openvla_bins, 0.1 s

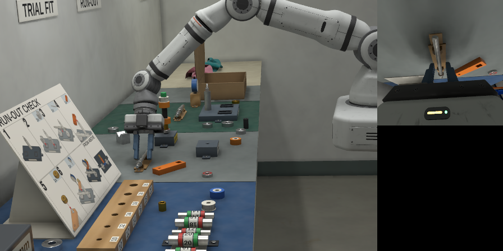R -133 88 1735, -2 96 -28, 99 -1 -14, 28. Camera 514, -5 -97 -23

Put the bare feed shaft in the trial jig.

128 128 128 128 128 128 64
